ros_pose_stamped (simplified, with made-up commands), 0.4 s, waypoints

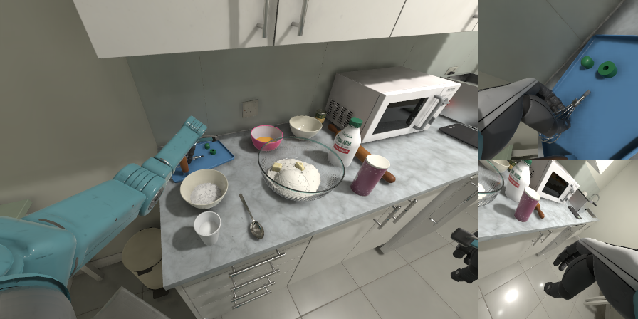R 423 -299 164, 0 0 -100, 91 -43 0, 38, tips 15 20 124, 21 73 125, 4 73 125. L 592 495 27, -15 10 -98, -56 -83 0, 20, tips 15 -28 124, 21 -60 126, 4 -64 126. Base. Head 24 41. Camera 116 35 558, 69 31 -65, 41 -91 0
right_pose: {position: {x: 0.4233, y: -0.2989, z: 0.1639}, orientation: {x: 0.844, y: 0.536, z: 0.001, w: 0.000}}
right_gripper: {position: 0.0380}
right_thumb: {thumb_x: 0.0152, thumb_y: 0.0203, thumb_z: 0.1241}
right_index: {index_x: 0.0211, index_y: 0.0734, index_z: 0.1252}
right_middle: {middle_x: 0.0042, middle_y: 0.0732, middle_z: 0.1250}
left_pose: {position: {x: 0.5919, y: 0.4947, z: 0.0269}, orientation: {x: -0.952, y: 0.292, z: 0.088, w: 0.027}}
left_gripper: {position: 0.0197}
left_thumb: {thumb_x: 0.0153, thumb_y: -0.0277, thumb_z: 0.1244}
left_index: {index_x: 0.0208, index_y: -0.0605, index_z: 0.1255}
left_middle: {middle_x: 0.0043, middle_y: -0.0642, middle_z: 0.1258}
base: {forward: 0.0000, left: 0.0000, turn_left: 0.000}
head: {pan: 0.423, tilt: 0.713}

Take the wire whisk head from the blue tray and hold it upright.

right_pose: {position: {x: 0.4233, y: -0.2988, z: 0.1639}, orientation: {x: 0.844, y: 0.536, z: 0.001, w: 0.001}}
right_gripper: {position: 0.0385}
right_thumb: {thumb_x: 0.0154, thumb_y: 0.0199, thumb_z: 0.1242}
right_index: {index_x: 0.0215, index_y: 0.0734, index_z: 0.1253}
right_middle: {middle_x: 0.0042, middle_y: 0.0736, middle_z: 0.1251}
left_pose: {position: {x: 0.5937, y: 0.4933, z: 0.0417}, orientation: {x: -0.952, y: 0.292, z: 0.088, w: 0.027}}
left_gripper: {position: 0.0045}
left_thumb: {thumb_x: 0.0174, thumb_y: -0.0534, thumb_z: 0.1152}
left_index: {index_x: 0.0200, index_y: -0.0434, index_z: 0.1184}
left_middle: {middle_x: 0.0044, middle_y: -0.0532, middle_z: 0.1207}
